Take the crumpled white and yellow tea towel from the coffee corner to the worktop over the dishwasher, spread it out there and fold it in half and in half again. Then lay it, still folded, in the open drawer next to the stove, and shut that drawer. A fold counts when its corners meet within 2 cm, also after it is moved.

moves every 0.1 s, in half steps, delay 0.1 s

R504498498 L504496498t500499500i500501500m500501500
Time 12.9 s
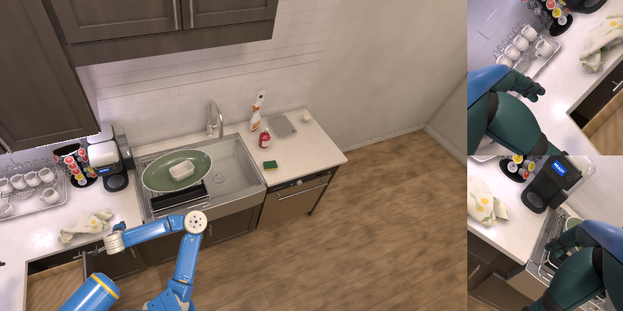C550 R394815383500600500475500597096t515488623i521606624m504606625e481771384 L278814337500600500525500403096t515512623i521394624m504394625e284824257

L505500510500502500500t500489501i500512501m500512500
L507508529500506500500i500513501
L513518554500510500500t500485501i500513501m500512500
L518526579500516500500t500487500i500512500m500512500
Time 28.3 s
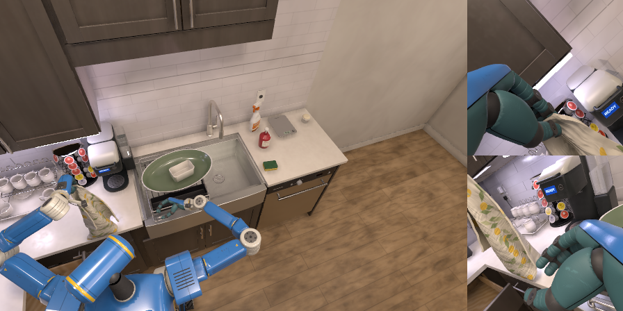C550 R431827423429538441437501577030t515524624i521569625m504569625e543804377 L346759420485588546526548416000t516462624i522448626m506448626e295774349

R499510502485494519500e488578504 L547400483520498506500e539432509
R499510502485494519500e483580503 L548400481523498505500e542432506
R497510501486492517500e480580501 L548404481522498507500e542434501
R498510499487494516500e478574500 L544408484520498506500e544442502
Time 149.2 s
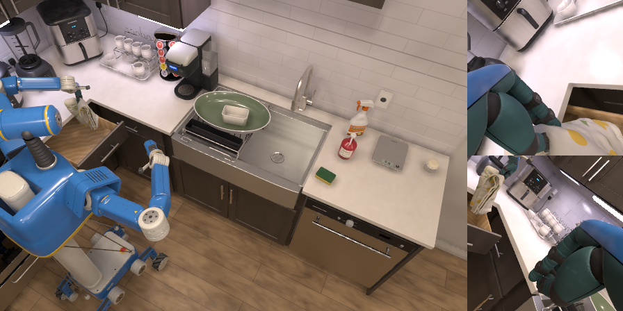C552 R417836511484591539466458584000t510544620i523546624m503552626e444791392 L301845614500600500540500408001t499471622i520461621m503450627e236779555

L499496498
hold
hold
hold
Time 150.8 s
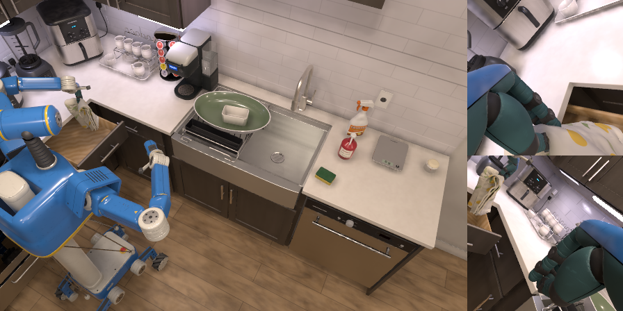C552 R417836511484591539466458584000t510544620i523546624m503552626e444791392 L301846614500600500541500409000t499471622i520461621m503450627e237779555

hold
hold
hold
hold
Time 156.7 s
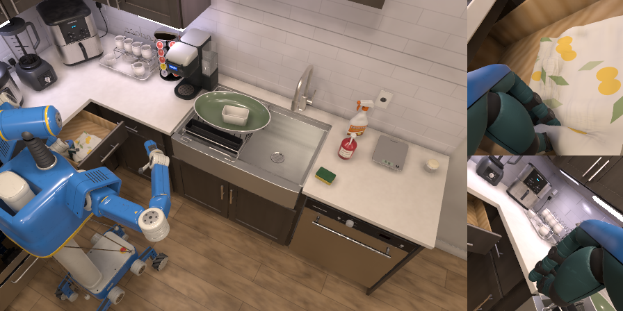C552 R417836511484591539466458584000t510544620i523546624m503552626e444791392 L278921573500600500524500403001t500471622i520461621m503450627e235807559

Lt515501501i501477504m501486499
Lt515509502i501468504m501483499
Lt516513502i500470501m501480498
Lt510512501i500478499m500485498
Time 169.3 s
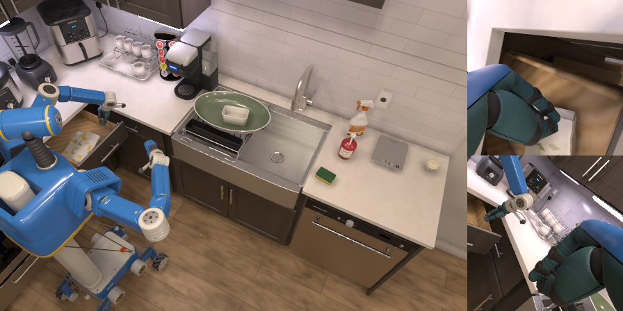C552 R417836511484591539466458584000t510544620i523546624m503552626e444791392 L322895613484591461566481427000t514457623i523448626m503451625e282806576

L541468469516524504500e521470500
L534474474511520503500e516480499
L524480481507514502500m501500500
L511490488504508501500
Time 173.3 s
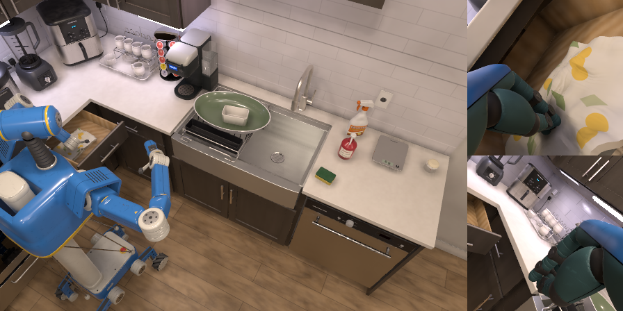C552 R417836511484591539466458584000t510544620i523546624m503552626e444791392 L268923590478597513560524424000t513451623i522453624m504453625e247814566

L479494508508500512500
L483486505508500512500
L495472504505498509500
L511456501502498506500
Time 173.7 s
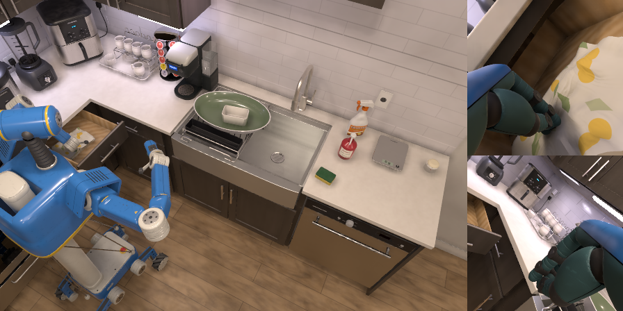C552 R417836511484591539466458584000t510544620i523546624m503552626e444791392 L264921592470594518558533426000t513451623i522453624m504453625e247816566

L534442503497498503500
L557436504487498498500
L575432508482498495500e516454512
L582430510479498493500t502506501i499497501m500497500e525456516
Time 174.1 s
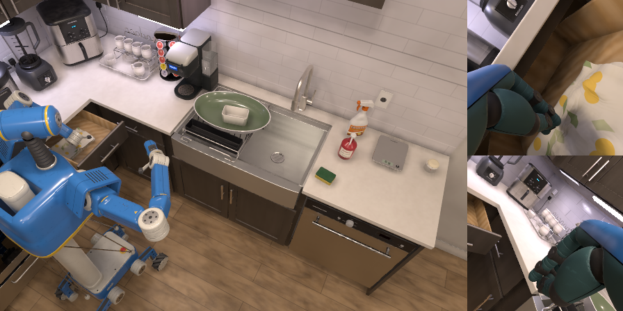C552 R417836511484591539466458584000t510544620i523546624m503552626e444791392 L272910593470594512559529425000t513451623i522453624m504453625e247810567

L588436508482498495500
L595444510482498497500
L603456512485498498500t503496498i499506497m501502498e572488527
L608466515488498501500t503491496i499509496m501503498e585492530
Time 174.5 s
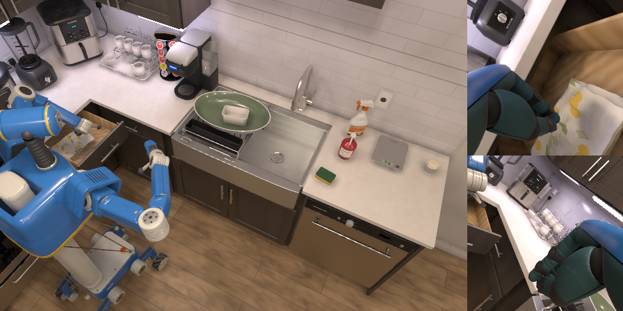C552 R417836511484591539466458584000t510544620i523546624m503552626e444791392 L290898594472596500561517423000t513454623i521449626m504450625e254803570

L613472516490498503500t502493497i500507497m500502499e593504527
L617474516490498503500t501497498i500505498m500501499e595510521
L613476516490498503500t501502500i500501500m499499500e594508515
L608476515490498503500
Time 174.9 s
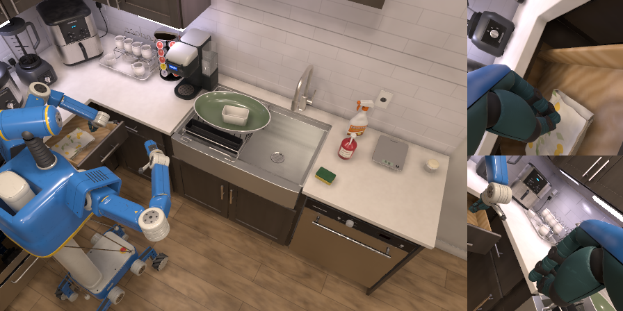C552 R417836511484591539466458584000t510544620i523546624m503552626e444791392 L313893597471595492562513423000t513453622i523450625m504450625e272803575

L593480511492498500500t500502500i500501500m499499501
L571484509494498500500
L543490504
L518494503498500501500
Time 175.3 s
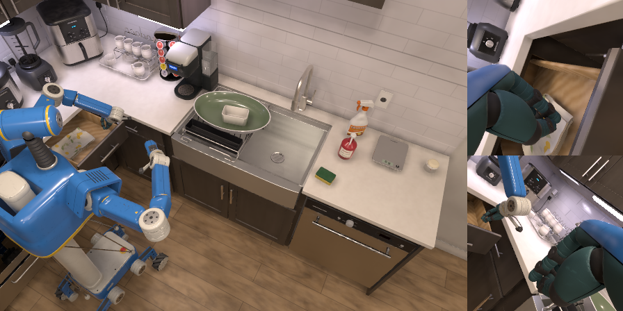C552 R417836511484591539466458584000t510544620i523546624m503552626e444791392 L331890599470594486563509423000t513455622i523449626m503450625e288805576

hold
L496498499
hold
Li500499500
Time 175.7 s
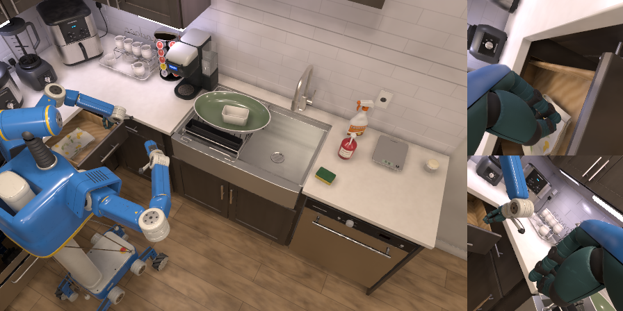C552 R417836511484591539466458584000t510544620i523546624m503552626e444791392 L332889600469594486563509423000t513455622i523450626m503449626e290806576

Li500499500
L490498507498498501500t500501500i500499500
L476500519492494502500i500501500
L459502537485488506500i500501500
L442504552477482509500
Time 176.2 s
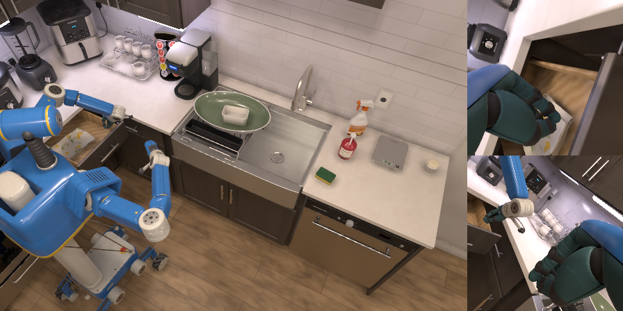C552 R417836511484591539466458584000t510544620i523546624m503552626e444791392 L331889601469594483564508424000t513455622i523449626m503449626e289806576

L430504562474480510500
L427504565474478510500e504518499
L429506564474480510500m501500500e520524498
L431506563474480510500e536532494
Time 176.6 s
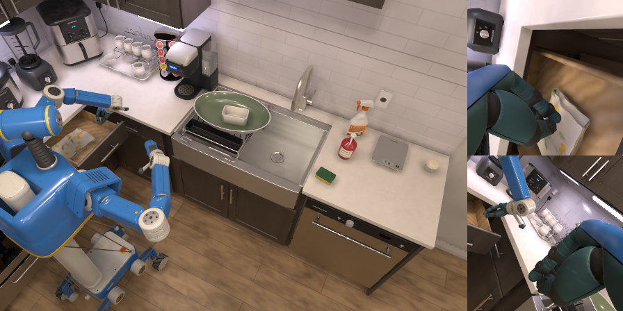C552 R417836511484591539466458584000t510544620i523546624m503552626e444791392 L318891612466587463574500432000t513455622i523449626m503449626e288809576

L439504555477482509500
L451502541483486507500
L468500526489492505500t500499500
L482498511
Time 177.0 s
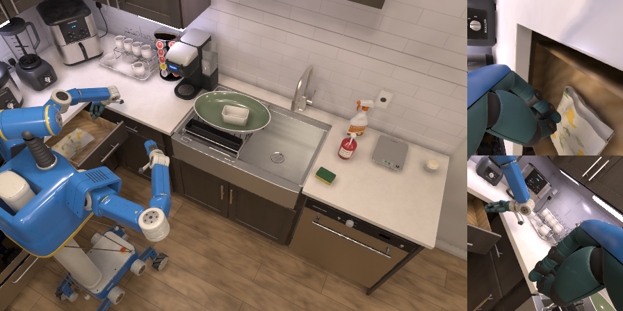C552 R417836511484591539466458584000t510544620i523546624m503552626e444791392 L306892623468577445582494443000t513456622i523449626m503449626e295816575

hold
hold
hold
Rm501498499 L494502493505504496500i499501499m500501499
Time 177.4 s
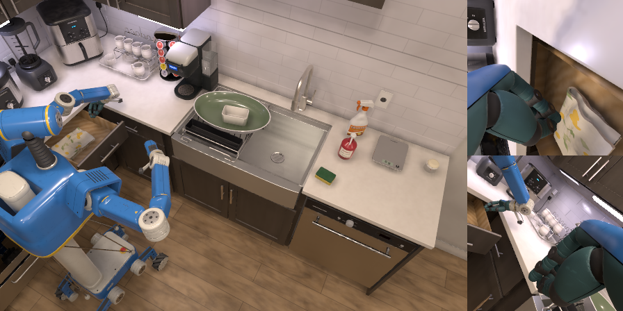C552 R417836511484591539466458584000t510544620i523546624m503552626e444791392 L304892624467575443583493444000t513455622i523449626m503449626e298818574

L488508487509510493500
L477514479513518488500
L474518474516524483500
L471520471517526480500
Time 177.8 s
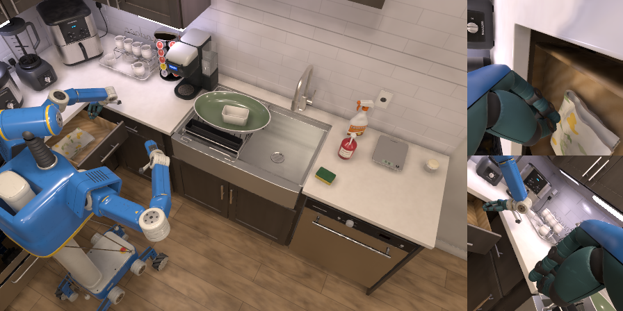C552 R417836511484591539466458584000t510544620i523546624m503552626e444791392 L302894622467580449578494438000t513455622i523449625m503449625e288814576

L470522469519526480500
L470524469519526480500
Rm500499499 L472524468517528480500
L470526469517528480500
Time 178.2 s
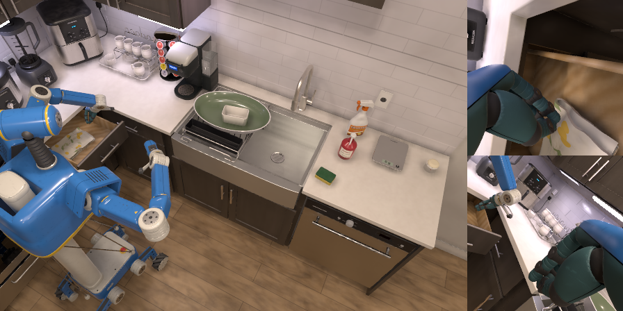C552 R417836511484591539466458584000t510544620i523546624m503552626e444791392 L297899618470589467565493424000t513455622i523449625m503449625e269808575

L470526469520528482500i500501500
L470524469520526482500
L471524471517526480500e445488476
L474524476514524484500t500501500
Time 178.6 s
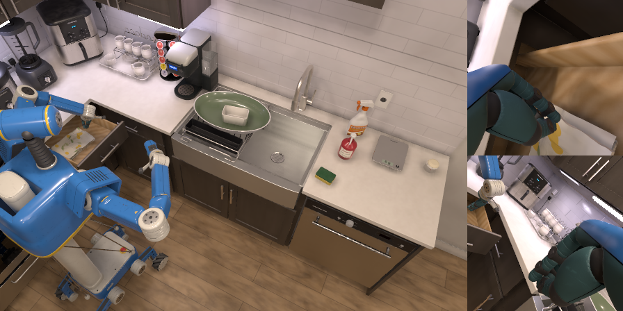C552 R417836511484591539466458584000t510544620i523546624m503552626e444791392 L291905612477596484548497412000t513455622i523448626m503449625e254805570

L478526481511520487500
L481528485509518489500
L482530488507518490500
L483530490508518491500
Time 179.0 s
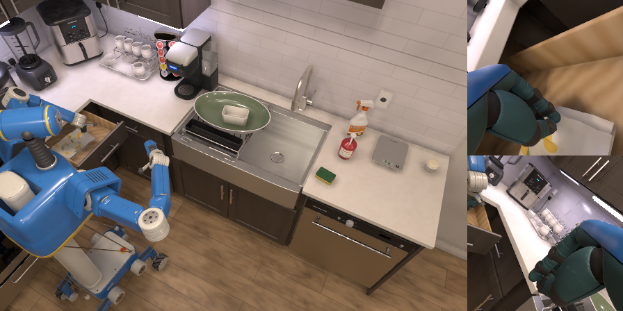C552 R417836511484591539466458584000t510544620i523546624m503552626e444791392 L287911609486599496534501406000t513455622i523449626m503449625e246804566

L481530491508516491500i499502500
L482530488508516491500
L485528490506516492500
L490526493t500499500
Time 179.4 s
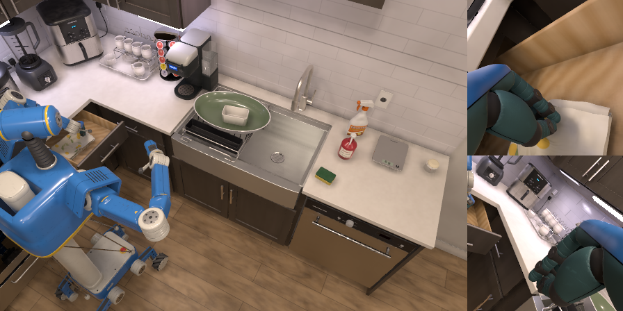C552 R417836511484591539466458584000t510544620i523546624m503552626e444791392 L284918607491600502522504403000t513456622i522449626m503449625e242807564

L496522499501504498500t500497500i500505498m500505499
L509514508t502484495i498514494m501509497
Rm500499500 L521506517t504471487i496522489m502513494
L532502524t506464481i495525486m502515492
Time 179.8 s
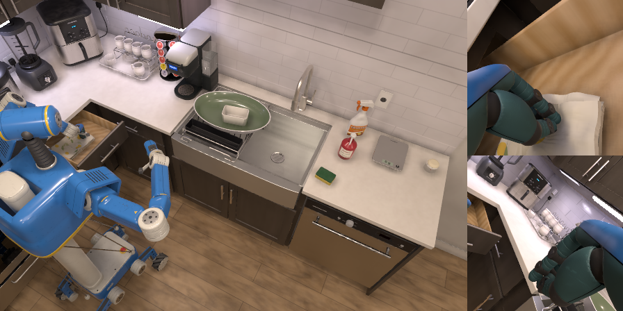C552 R417836511484591539466458584000t510544620i523546624m503552626e444791392 L283922608494600504518505402000t513455623i523451625m503451626e242810563

L539500528i495521488e535508519
L540498532i496521488
L540498532i497521487
L541498534t507467482i496522487m501516491
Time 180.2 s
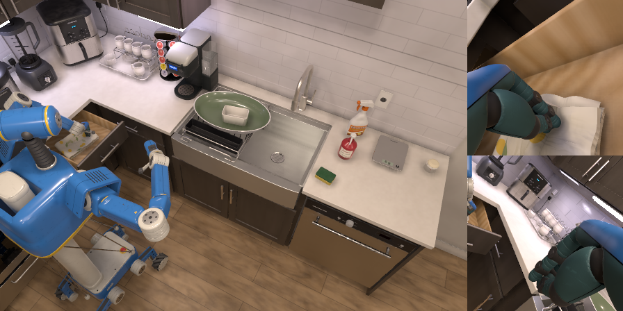C552 R417836511484591539466458584000t510544620i523546624m503552627e444791392 L290923613494600504518505402000t513451622i521455624m504451626e248812567

Rm500498499 L540496530502502499500
L529482523502504499500
L516468514500506500500t507468481
L508472506
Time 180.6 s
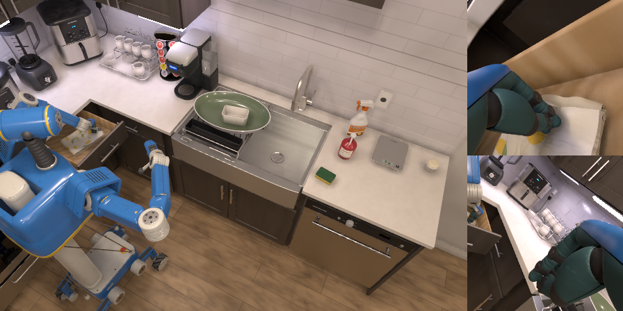C552 R417836511484591539466458584000t510544620i523546624m503552627e444791392 L298922619494600504517505402000t513450623i522455624m504451626e253814569

hold
L499494498
hold
hold
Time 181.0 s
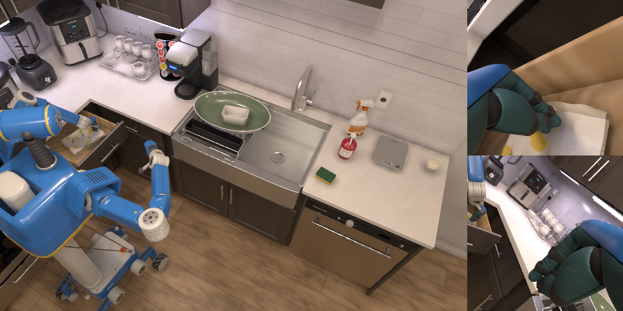C552 R417836511484591539466458584000t510544620i523546624m502552627e444791392 L299918620494600504515505401000t513449623i522455624m503451626e252812569

Lt502507502i499495502m501499499
Lt501508501i500495502m500499499
hold
Lt501504500i501499500
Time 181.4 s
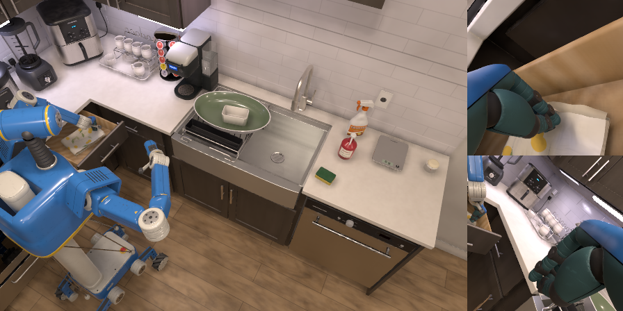C552 R417836511484591539466458584000t510544620i523546624m502552627e444791392 L299918620494600504515505401000t512451623i522451625m503449626e252811569

Lt501500499i501501500m500502499
L495492495502502499500t501502500i502499501m499500500
Rm501498499 L486476481502512499500t500512502i503489503m499491501
L474460468504522499500t500527502i503474504m499478502e455462480
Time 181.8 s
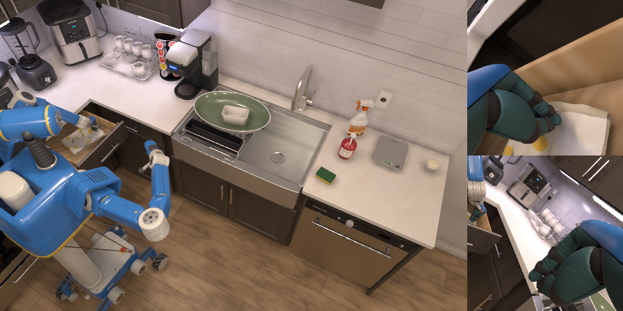C552 R417836511484591539466458584000t510544620i523546624m502552627e444791392 L299918620494600505514506401000t512452622i523453625m503449626e252811569

L464454454505530496500t500534501i503467503m499470502e441452467
L459456445505534496500t500526500i500475500m501480499
L456462442505534496500t501514499i499484498m501489498
L452470443505534496500t501505500i498490497m502497498
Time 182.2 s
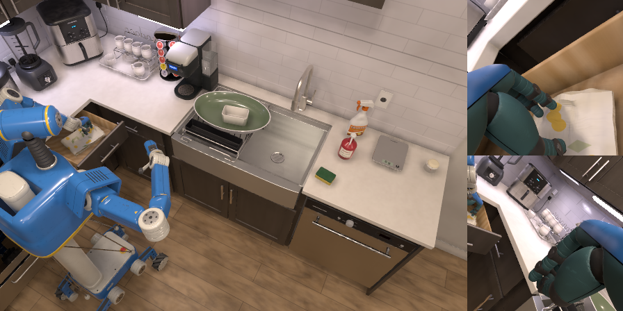C552 R417836511484591539466458584000t510544620i523546624m503552627e444791392 L292909611497600509493509401046t512484623i525424629m502422627e240803563

L449482440505536496500i498497498
L448490436505536495500t501500501m501500500
L448496434507536494500
L451498439507532494500
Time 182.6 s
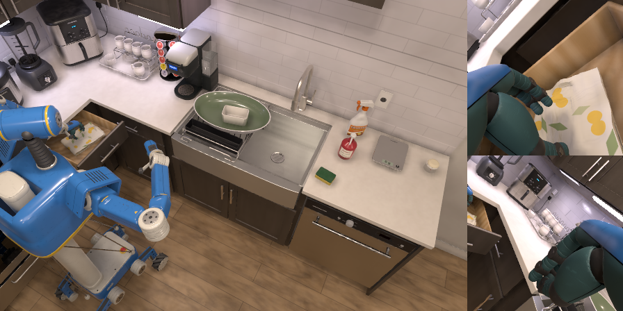C552 R417836511484591539466458584000t510544620i523546624m503552627e444791392 L282906599503599513469514406052t513487624i523419626m504420626e227796551

L461500451503526495500t501499500i499501499
L474500466501518498500t501499500m500501499
L489500482501510498500
hold
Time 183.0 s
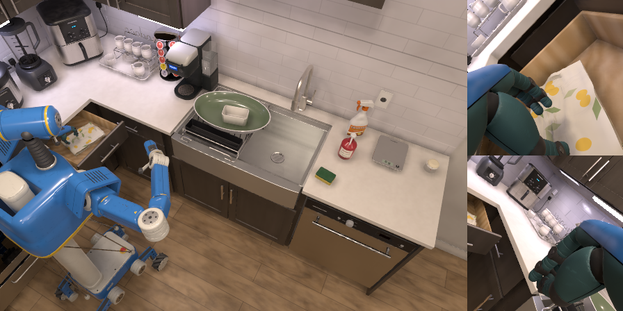C552 R417836511484591539466458584000t510544620i523546624m503552627e444791392 L275906590508599515455517413050t514486624i522421625m504421625e221793543

hold
Rm500499499 L500496500
hold
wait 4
L490510495502492501500
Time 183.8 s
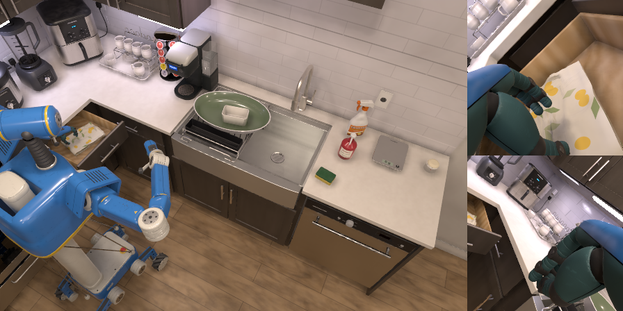C552 R417836511484591539466458584000t510544620i523546624m503552626e444791392 L275906590509598515454517413050t514486624i522421625m504421625e221793543

L481526491502484501500
L469542488504476501500
L463550486504472501500
L467552487504476501500e515542525
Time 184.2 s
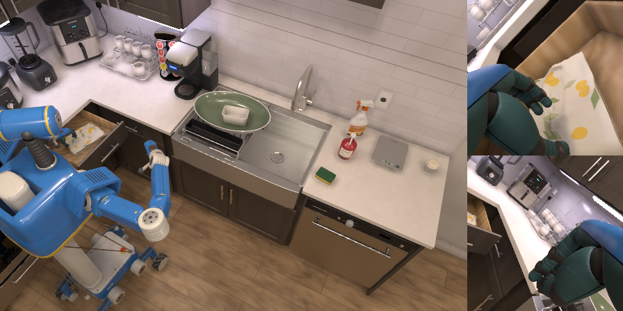C552 R417836511484591539466458584000t510544620i523546624m503552626e444791392 L272911589507598518462519409050t514486624i522421625m504421625e222796545

L476546490504482501500
L489540497
L495536497500496500500
L499520498
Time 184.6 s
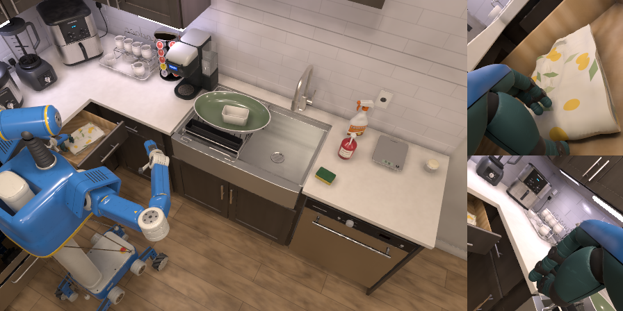C552 R417836511484591539466458584000t510544620i523546624m503552626e444790392 L267921587504598521475521406050t514486624i522421625m504421625e224805549

hold
Rm500498499 L499498498
Li499500500
hold
hold
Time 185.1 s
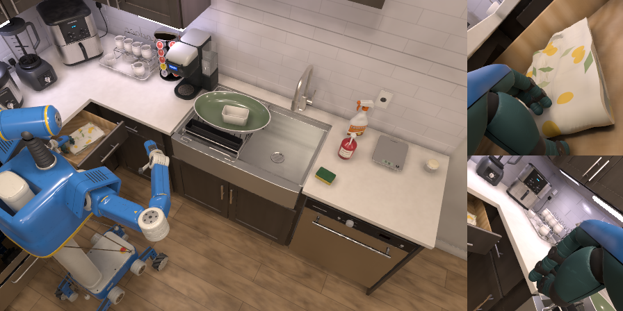C552 R417836511484591539466458584000t510544620i523546624m503552626e444790392 L267924587504598521475521405050t515486624i521421625m504421625e225807550

Lm500499501
L499500498
Lm501499501
hold
Lt501500501
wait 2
L500500500t500495500i500505500m500506499
L501502504
L502502506
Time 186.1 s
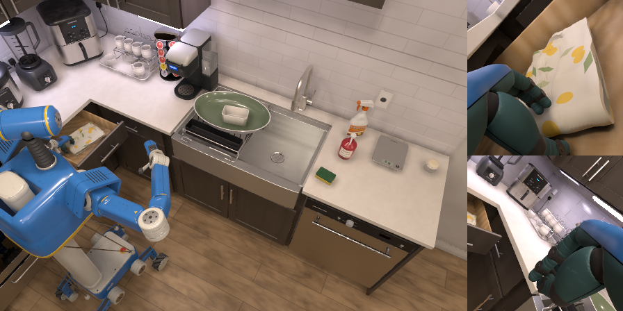C552 R417836511484591539466458584000t510544620i523546624m503552626e444790392 L267924587504598520475521405049t515485625i521421625m505421626e225807550

L502502506t500496500i500505500m499505500
L502502506t500496500i500505500
L502502506i500505500m500504500
L500502506t500496500i500505500m500505500
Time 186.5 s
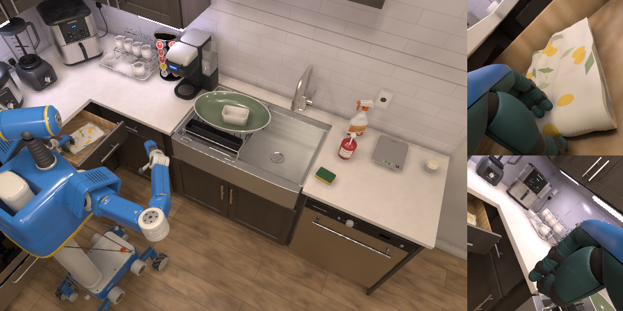C552 R417836511484591539466458584000t510544620i523546624m503552626e444790392 L267924589504598520475521405038t515480624i521427625m504427625e225807550

L500502506t500495500i501505500m500505500
L502502506i500505500m500504500
L502504506t500495500i500505500m500505500
L502504506t500495500i500505500m500504500
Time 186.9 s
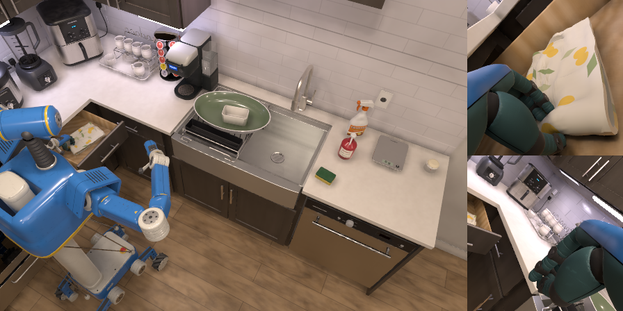C552 R417836511484591539466458584000t510544620i523546624m503552626e444790392 L268925590504598521475521405028t515476625i521432625m504432625e226808550

L502504506t500495500i500505500m500504501
L502504506t500495500i500505500m500504501
L501504504t500495500i500505500m500504501
L501506504t500494500i500505500m500504500
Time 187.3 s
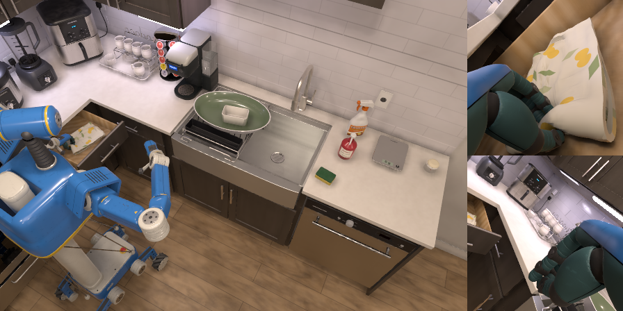C552 R417836511484591539466458584000t510544620i523546624m503552626e444790392 L268925591504598521475521406018t515471625i521438625m504438625e226808551

Rm501498499 L502506506t501493499i500505500m500505500
Lt501492499i500506500m500505500
Lt501497499i500506499
L500508500i500505499m500500501
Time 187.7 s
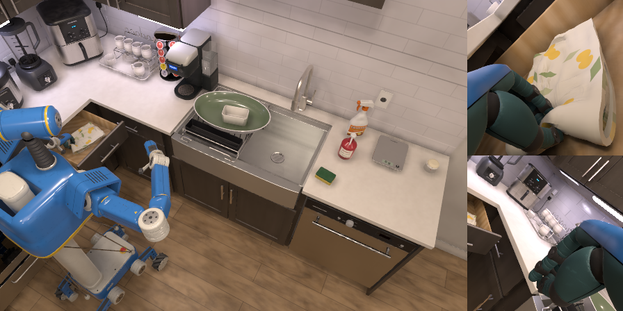C552 R417836511484591539466458584000t510544620i523546624m503552626e444790392 L268924592504598521475521406012t514469625i521442626m504443625e226808551

Lt502481494i500511496m500505498
Lt504467487i499519491m500509495
Lt506457480i498526487m501512494
Li497525487
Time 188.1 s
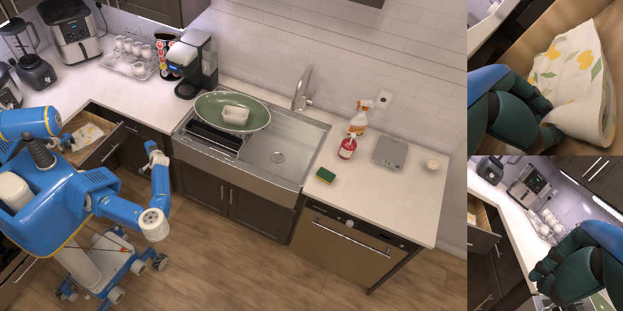C552 R417836511484591539466458584000t510544620i523546624m503552626e444790392 L268924593504598521475522406008t514468625i522445626m504444625e226808551

hold
Lt506461480m500512494
Lt506461480i498526487m500513494
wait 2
Lt506460480
hold
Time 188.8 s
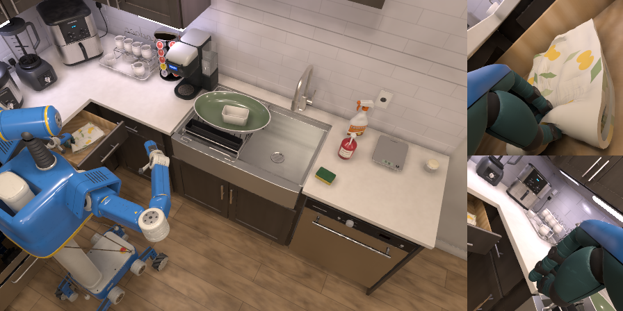C552 R417836511484591539466458584000t510544620i523546624m503552626e444790392 L269924593504598521475522406006t514466625i521445626m505444625e226808551

hold
L506492492496500501500
L515476485494500500500
L524460481494498500500
Rm500499500 L526446480494498500500m499514493
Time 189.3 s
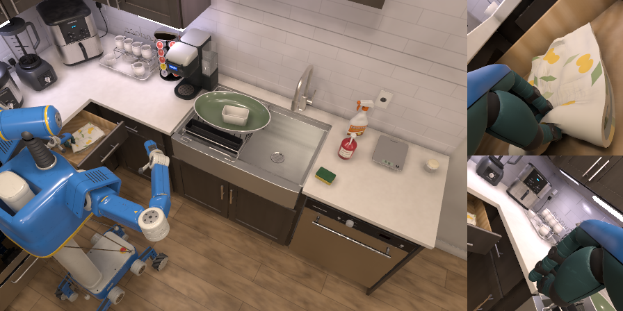C552 R417836511484591539466458584000t510544620i523546624m503552626e444790392 L270922591504598519475519405006t514466625i521445626m506444625e226806551

L527438478494496500500
L527432480492494500500i498526486
Rm500498499 L527424486492488500500i498527486
L528416490490486501500
